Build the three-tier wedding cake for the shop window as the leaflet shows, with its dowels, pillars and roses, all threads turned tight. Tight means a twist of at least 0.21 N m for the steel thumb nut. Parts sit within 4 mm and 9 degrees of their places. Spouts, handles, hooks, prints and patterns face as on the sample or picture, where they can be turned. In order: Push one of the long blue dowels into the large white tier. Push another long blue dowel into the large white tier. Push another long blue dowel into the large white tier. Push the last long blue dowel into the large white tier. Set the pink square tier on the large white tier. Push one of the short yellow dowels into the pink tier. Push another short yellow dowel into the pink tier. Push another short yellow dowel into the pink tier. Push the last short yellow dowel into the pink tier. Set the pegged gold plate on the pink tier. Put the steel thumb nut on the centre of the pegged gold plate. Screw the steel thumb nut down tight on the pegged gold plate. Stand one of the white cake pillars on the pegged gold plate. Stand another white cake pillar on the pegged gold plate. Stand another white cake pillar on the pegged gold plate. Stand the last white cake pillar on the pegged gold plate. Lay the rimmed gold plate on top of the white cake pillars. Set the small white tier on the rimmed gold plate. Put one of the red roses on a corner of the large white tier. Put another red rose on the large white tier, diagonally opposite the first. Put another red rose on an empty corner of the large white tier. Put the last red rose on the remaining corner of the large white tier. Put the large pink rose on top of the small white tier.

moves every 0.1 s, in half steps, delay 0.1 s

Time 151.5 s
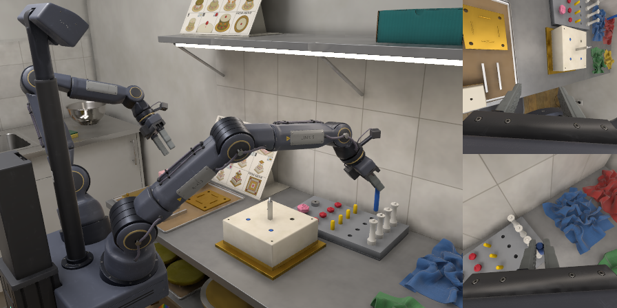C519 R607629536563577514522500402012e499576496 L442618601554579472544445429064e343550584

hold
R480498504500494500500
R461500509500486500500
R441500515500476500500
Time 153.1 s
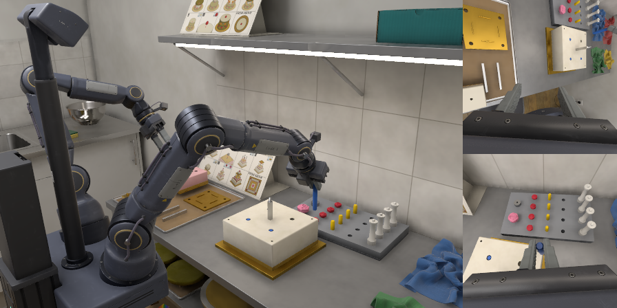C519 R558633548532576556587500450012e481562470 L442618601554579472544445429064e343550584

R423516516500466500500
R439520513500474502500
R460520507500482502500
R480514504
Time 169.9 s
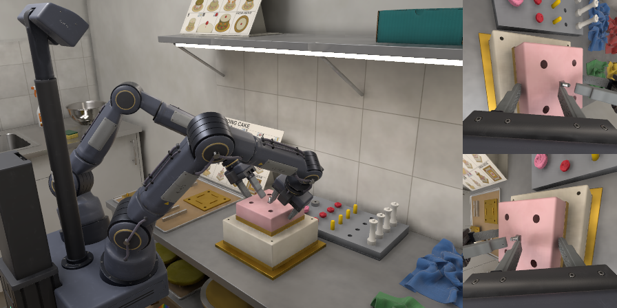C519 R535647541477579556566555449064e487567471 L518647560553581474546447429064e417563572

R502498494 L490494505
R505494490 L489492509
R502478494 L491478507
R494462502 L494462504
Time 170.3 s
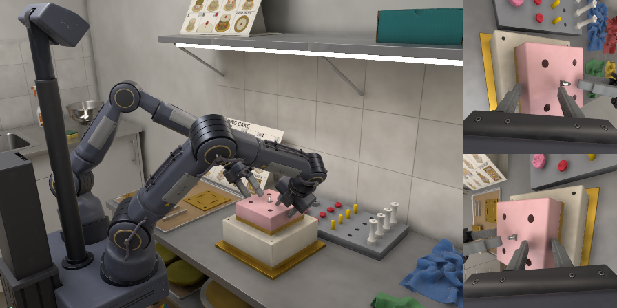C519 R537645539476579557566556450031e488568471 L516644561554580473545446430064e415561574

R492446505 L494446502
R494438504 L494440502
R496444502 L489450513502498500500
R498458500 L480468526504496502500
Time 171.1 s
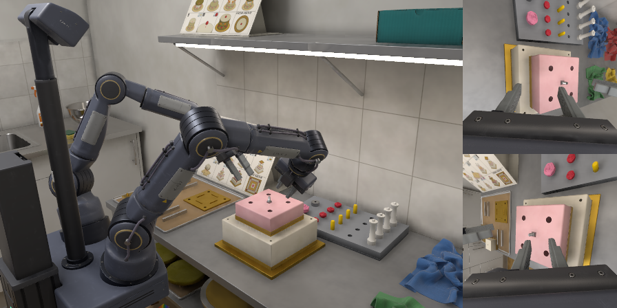C519 R536632540476579557566556450030e483564471 L503633579551585484555454431064e403554575

L435512589511484511500
L433514592513482511500e476490498
L433514592511482513500
L435516587511482515500
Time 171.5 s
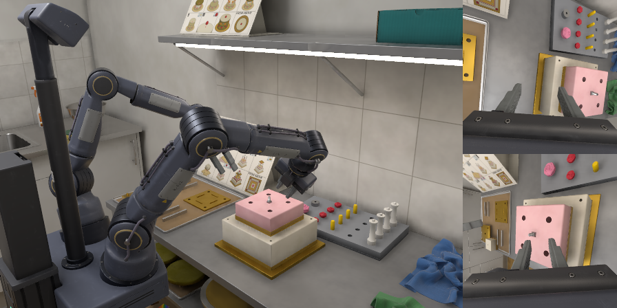C519 R536632539476579557566556450030e483564471 L491636597545589496566463435064e397552576

L435518589511482515500
L433518590511480515500
L433518588511480515500
L433520588509482515500
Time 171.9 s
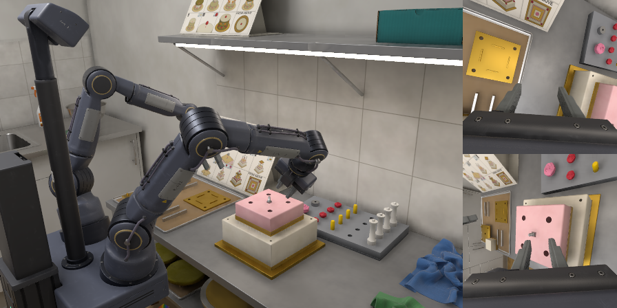C519 R536632539476579557566556450030e483564471 L477640616534593509579477443064e395551577

L431522590509482515500
L433522588509482515500
L433524588507482515500e519510513
L433526586507484513500e524512518
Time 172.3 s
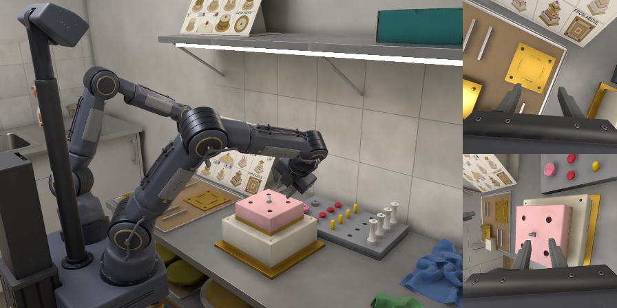C519 R536632539476579557566556450030e483564471 L461646638520596519589491454064e397552580

L436530581505486514500
L438532579505486514500
L451530562505490510500
L469524537502494506500
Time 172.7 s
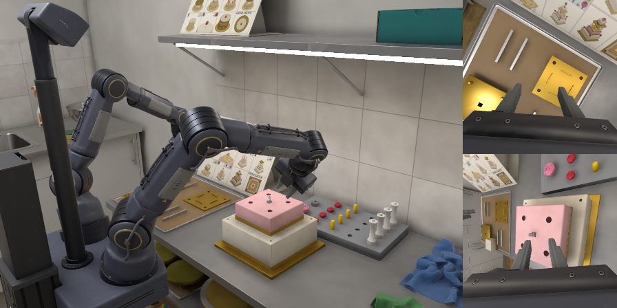C519 R536632540476579557566556450030e483564471 L451653652511597523592499462064e401556586

L485514515
hold
hold
hold
hold
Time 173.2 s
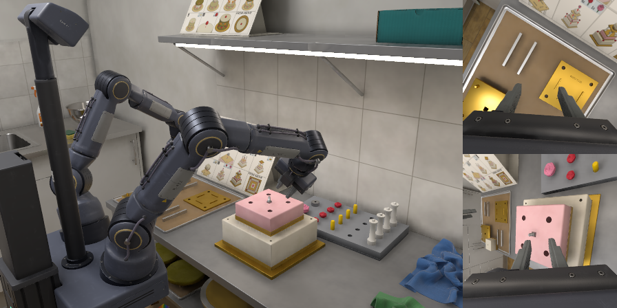C519 R536632540476579557566556450030e483564471 L449654654509597524593500463064e402556587

hold
R496498500 L496498500
R494498502
L496500500
hold
L498500500
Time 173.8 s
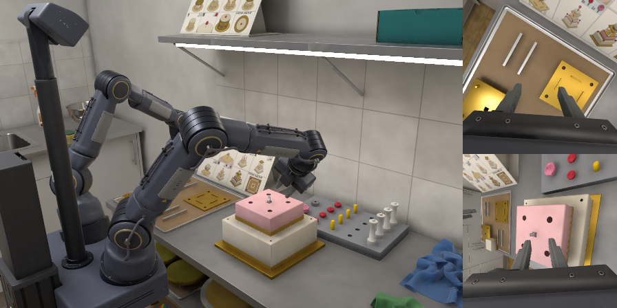C519 R536632540476579557566556450030e483564471 L449655654509597524593500463064e402556588

hold
B499497502
B497488507
B493474514
B490460522
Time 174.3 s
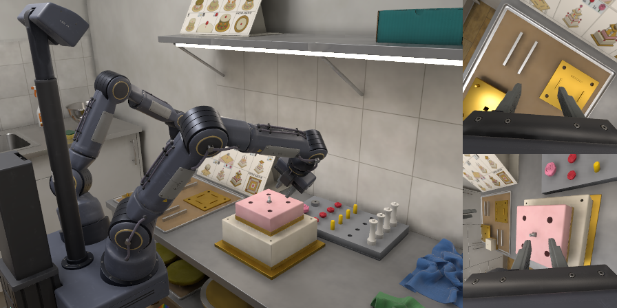C519 R537632540475579556567556451030e486563468 L448655653509597524593500464064e403556583

B488449528
B487445530
B486445530
B487448529
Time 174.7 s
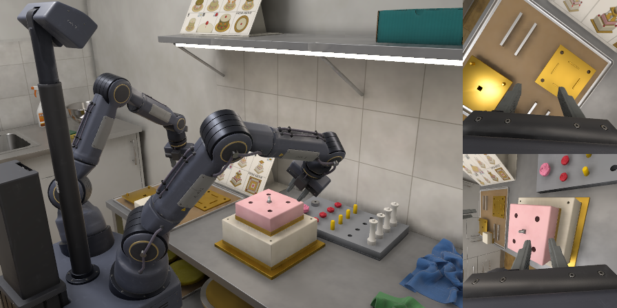C519 R547632530470579554571556458030e502564456 L449654634507597525596500473064e409556563

B489456525
B492467518
B496482510
B498491505
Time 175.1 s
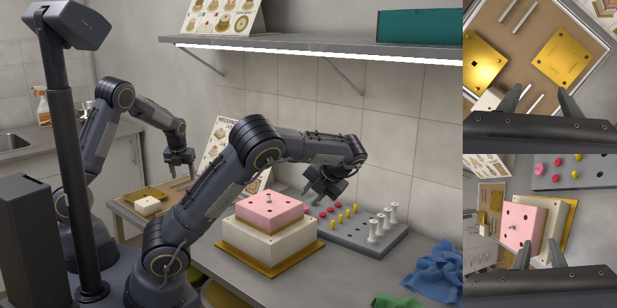C519 R554632526467579552573556462030e513564450 L449654624505597525598500479064e414557551

B497488507
B494474514
B491459523
B489449528
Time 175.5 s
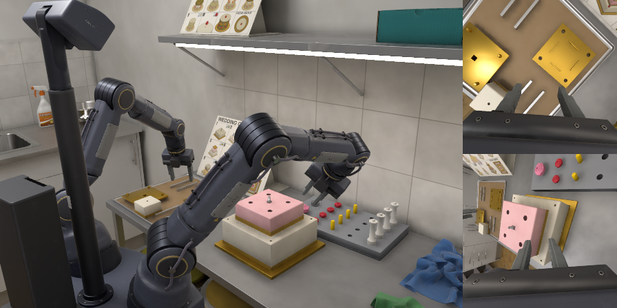C519 R557632525465579551575556465030e521563446 L449655618504597525599500483064e418556543

B488445530
B488443531
B489449529
B491457524
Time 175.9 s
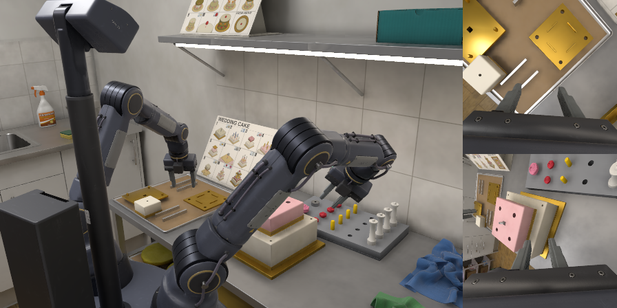C519 R570632518460579547578556472030e540564437 L453654602502597526600500492064e428556525

B493469518
B496482510
hold
hold
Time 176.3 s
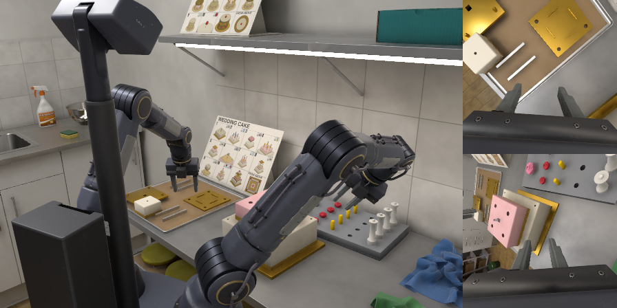C519 R574632517459579546579556474030e547563435 L455654596501597526600500495064e432557518

hold
hold
hold
hold
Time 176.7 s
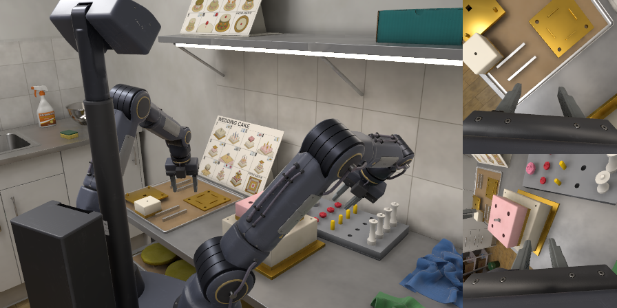C519 R574632517459579546579556474030e546564435 L454654596501597525600500495064e432556518

hold
R499508518498502496500
R503522540495502490500
R507538566489504483500
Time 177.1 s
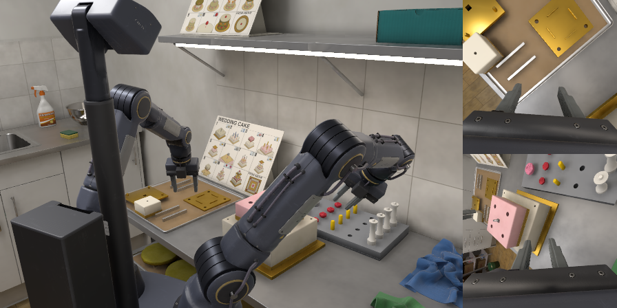C519 R574634520461580545579554473030e548565438 L454654596501597525600500495064e432556518

R509550584484506475500
R509556592482508471500
R511558591480510470500
R513558589479510468500
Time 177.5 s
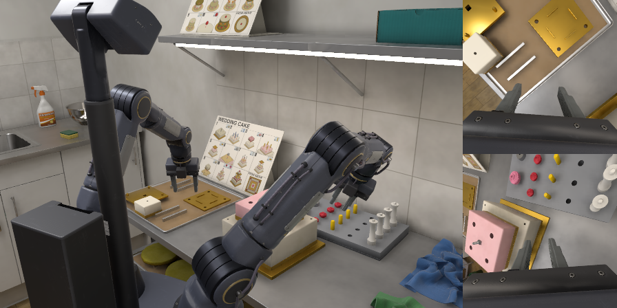C519 R577647540481592534587532462030e551570455 L454655597501597525600500495064e432556518

R513558587480508470500
R511562589480508472500
R511564583480508474500
R509556559484506479500
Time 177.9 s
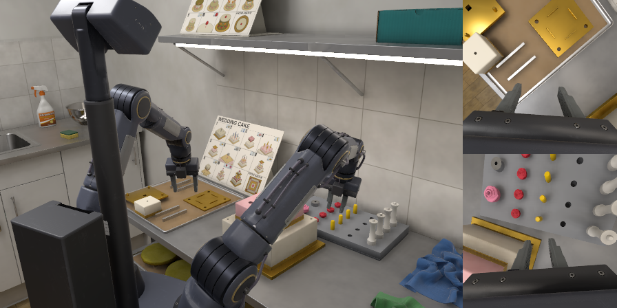C519 R580659557499598522589511455030e547580479 L454655597501597526600500495064e432556518

R505540532491504487500
R503522514
hold
R500500498500500498500
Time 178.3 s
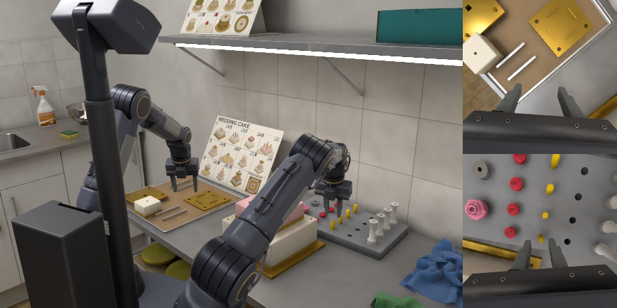C519 R581666564508598516588501452030e545585486 L454655597501597525600500495064e432556518

hold
hold
R498508498
R498520496
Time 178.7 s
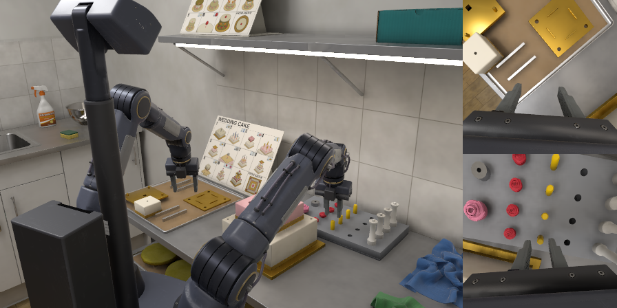C519 R581667564508598515588500453030e545586486 L454655597501597525600500495064e432556518

R498532496
R500536498
R500528498
R498518498
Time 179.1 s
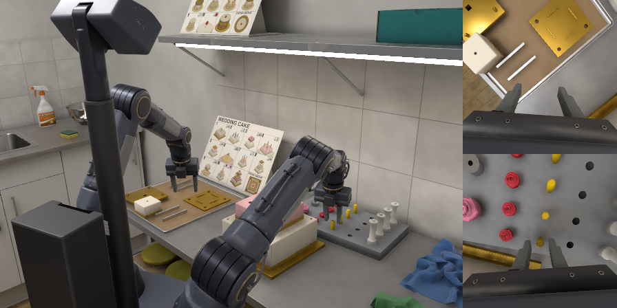C519 R581674564508598515588500452030e546588488 L454655597501597525600500495064e432556518

R498508498
hold
hold
hold
